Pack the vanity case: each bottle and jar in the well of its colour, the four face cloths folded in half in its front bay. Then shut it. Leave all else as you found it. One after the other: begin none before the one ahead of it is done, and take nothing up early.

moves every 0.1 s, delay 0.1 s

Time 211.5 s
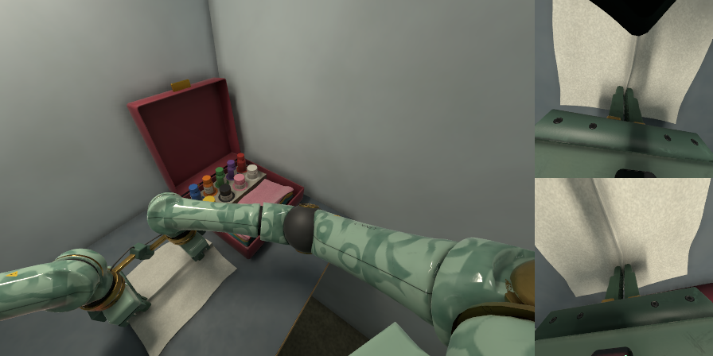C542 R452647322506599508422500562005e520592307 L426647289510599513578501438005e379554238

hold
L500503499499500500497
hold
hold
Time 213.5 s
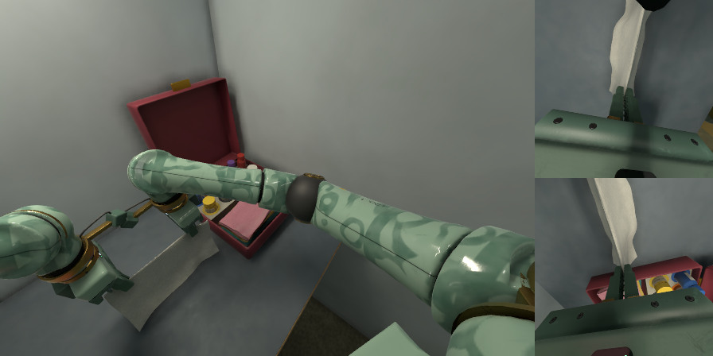C542 R453618325505599508422499562004e520578316 L426618292510599513578500438004e378537234

R503475507501499501500 L502475505501499502500
R503475508 L502475506
R503475509501499500500 L503475506500499501500
R504475509502499500500 L504475507501499501500e507480502
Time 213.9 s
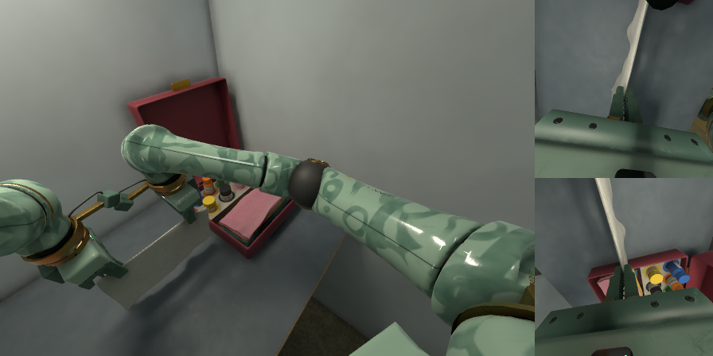C542 R453607328504600509421497561004e521570319 L427608294508599514579502439004e379530234

R506477511502500501500 L505477509501500502500
R509480515501500501500 L508480513
R512485520501500501500e512483510 L511485518501499502500
R514490524502500501500 L514490521502499502500
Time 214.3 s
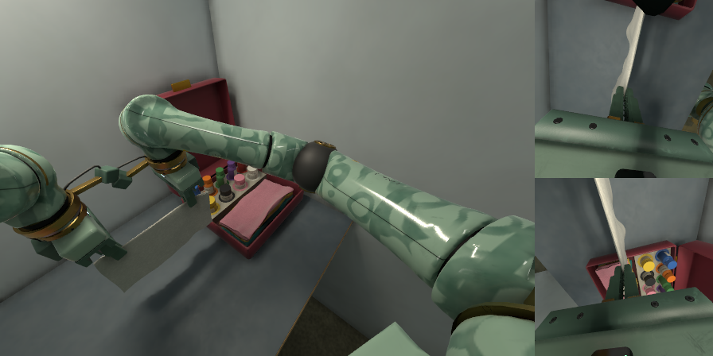C542 R456598333502599511421495561004e525563323 L430598299506599515579504439004e383524238

R516495526503500501500 L516494524502500502500
R517498527504500501500 L517498525503500502500
R518501527503500501500 L517501525
R518501527503500501500 L517501526503500501500
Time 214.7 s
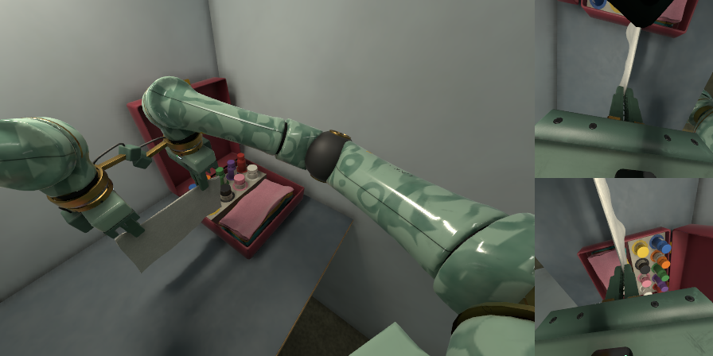C542 R462595344500599514421491560004e531563325 L436595310504598519579509440004e391523248

R518501527503500501500 L517501526503500501500
R518501527503500501500 L518501525503500501500
R518501527503501501500 L518501525502500501500
R518501527503501501500 L518502525502500502500
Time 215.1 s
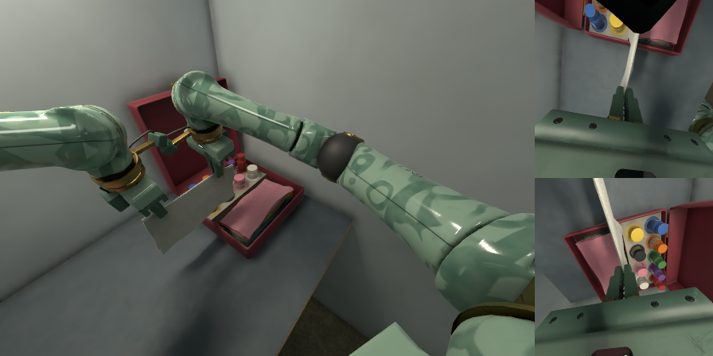C542 R471595357498598518421488560004e537565326 L445595323503598522579511440004e399524257

R518501527503500501500e510506501 L517501526503500502500
R519502527503500501500e509506501 L517501526
R518501527503500501500e509504501 L517501525503500501500
R518501527503500501500 L518501525503500502500
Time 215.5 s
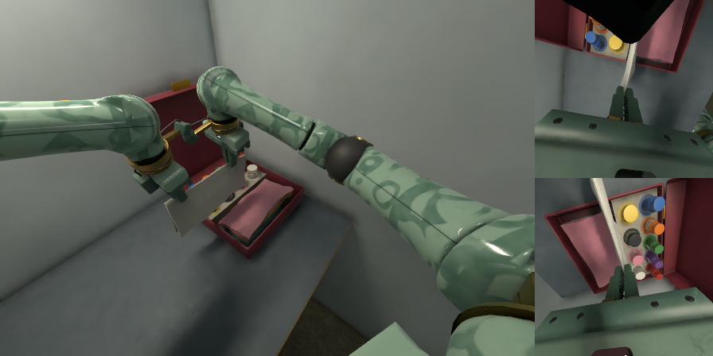C542 R478595368497598520421485560004e541567327 L452595334501597524579514440004e409527264

R518501527503501501500 L517501525503500502500
R518501526503501501500 L517501525503500502500
R517501525503500501500 L516501525
R516500524503500501500 L516501523503500501500
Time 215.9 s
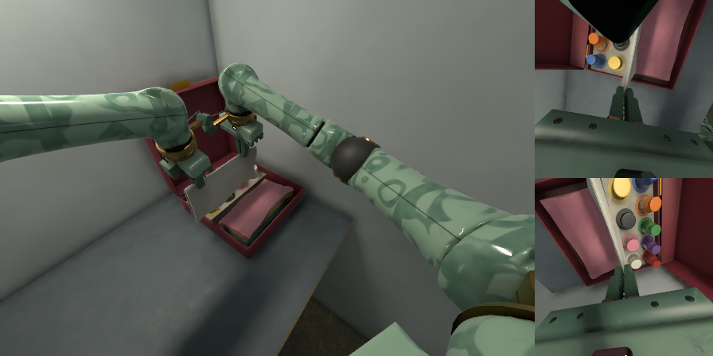C542 R485595378496597522422483560004e544567327 L458595344499596527578517440004e421530271

R514501521503501501500 L513502519503501502500
R511501517504501501500e503503499 L510503515503501502500
R508504513503500501500e502505498 L507505512
R506507511502500501500 L506507510502500502500
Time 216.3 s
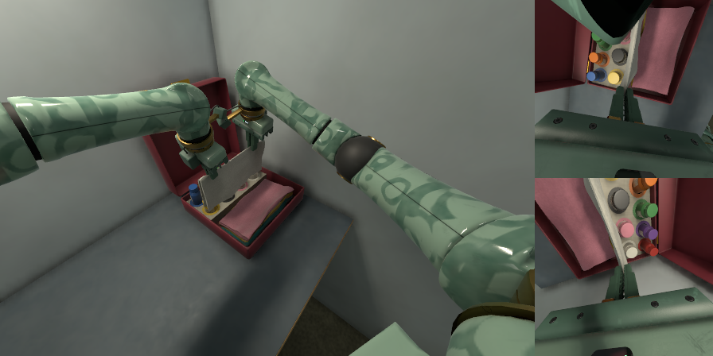C542 R490596386494596526422479560004e545568327 L464596352498595530578520440004e429534274

R504511508502500501500 L503511507
R502513505502500501500 L500513504501499502500
R500513502502500502500 L499513502501500502500
R499511501 L498511500502500502500
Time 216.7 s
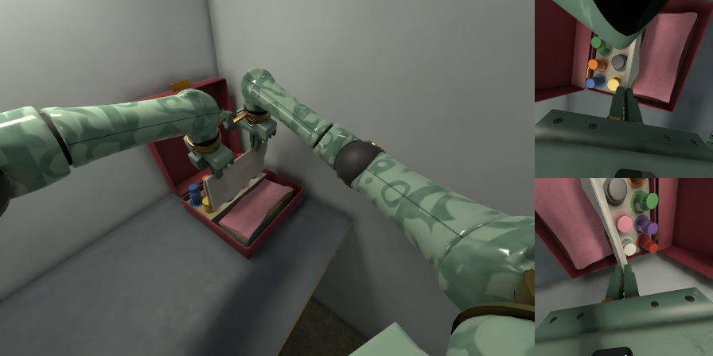C542 R491600389493596527422478559004e546570327 L465600355496595531577522441004e432538276

R499507501 L499507499e500497500
hold
L499501499
hold
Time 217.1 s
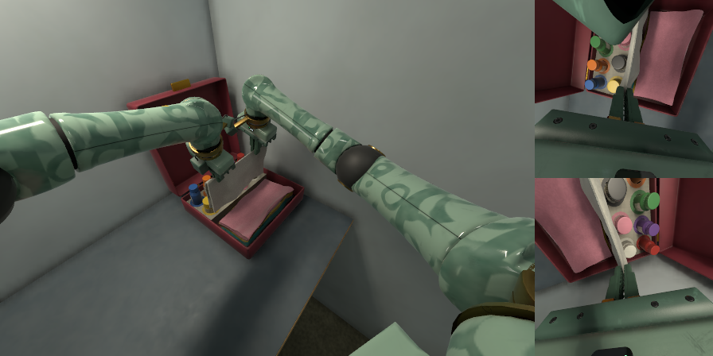C542 R491602389492596527423476559004e546571326 L465602355496594533577524441004e432537276

hold
hold
hold
hold
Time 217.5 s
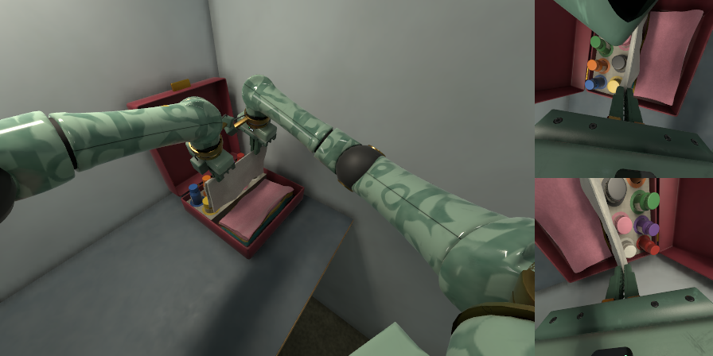C542 R491602389492596527423476559004e546571326 L465602355496594533577524441004e432537276

hold
hold
hold
R502505498 L501506498
R504509497 L502510496
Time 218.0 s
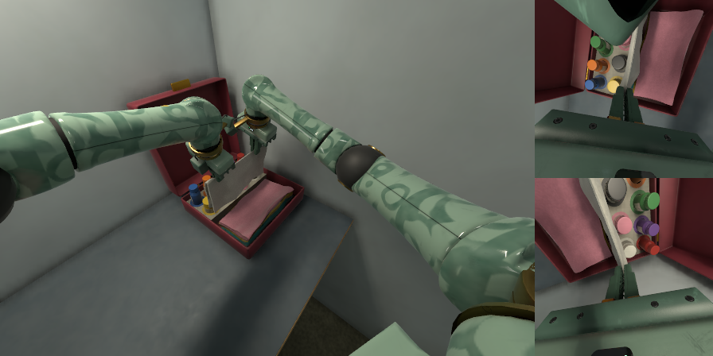C542 R491603389492596527423476559004e547571326 L465603355496594533577524441004e432538276

R505512496 L504512495
R506513496 L504513495
R506513495 L506514494
R507512494 L507513493
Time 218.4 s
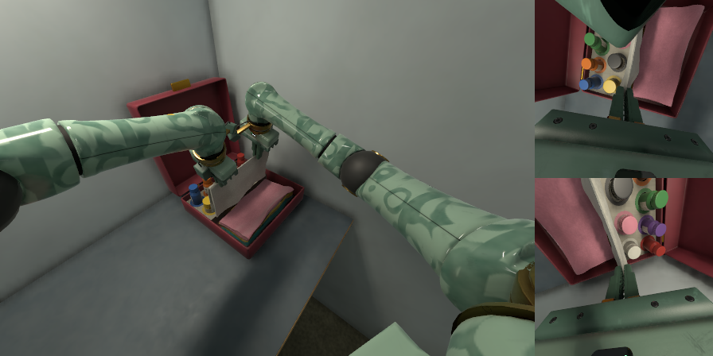C542 R493607387492596527423476559004e550575325 L467607354496594533577524441004e432539276

R508511494501501501500 L508511493500500501500
R509511493 L508511492
R509510493501500501500 L508511492501500502500
R509510493 L509511492
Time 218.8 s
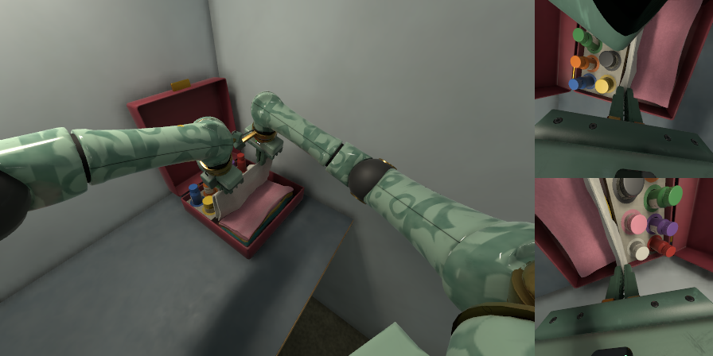C542 R497612385491596528423475559004e556579324 L470612351495594533577525441004e433540276

R510511493 L509511492
R509511493 L509511491
R509512493501500500500 L508512491
R509512493 L508513492
